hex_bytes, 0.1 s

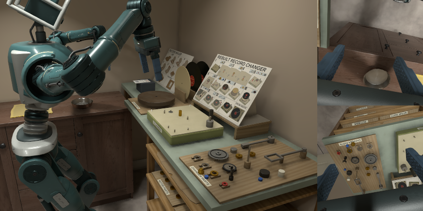R -21 206 877, 19 98 7, -39 1 92, 110. L -325 331 1488, 0 100 0, -94 0 -35, 80. Base. Camera 583, 0 35 94, 100 -1 0

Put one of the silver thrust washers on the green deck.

80080080080080080000080080080080080080045D8AE7DB853
